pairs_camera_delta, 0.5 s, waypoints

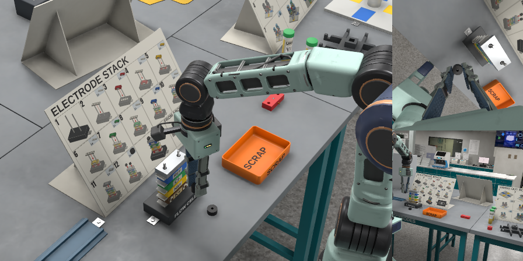R 1 116 1415, 0 74 67, -47 -59 66, 25. Base. Camera 1182, 1 -75 -67

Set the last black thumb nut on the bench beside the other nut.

position x=+1 y=+65 z=+58 rotation rx=+0.1 ry=+35.5 rz=+32.2 grip=-8 | base forward=+0 left=+0 turn_left=+0.0
